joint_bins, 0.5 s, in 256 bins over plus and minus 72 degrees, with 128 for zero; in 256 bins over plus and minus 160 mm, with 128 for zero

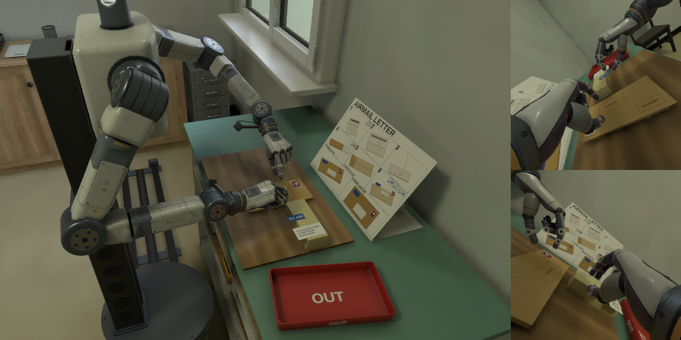R joints -36 10 -1 123 1 -8 6, 413 -216 95, 67 6 -74, 74 7 67, 19, tips 15 30 124, 24 64 126, 7 64 126, -10 40 66, -21 39 59. L joints 64 29 -102 89 -46 17 104, 473 -63 83, 3 -40 -91, -8 91 -40, 18, tips 15 -29 124, 21 -81 125, 7 -44 74, -10 -40 66, -23 -38 59. Torso joints 792. Base. Camera 58 -1005 854, 27 76 -60, 95 -32 2

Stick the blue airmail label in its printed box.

126 125 135 118 129 145 130 52 128 128 128 128 128 128 128 128 128 128 128 128 128 128 128 131 128 124 130 127 125 131 49 128 128 128 128 128 128 128 128 128 128 128 128 128 128 128 128 128 128 128
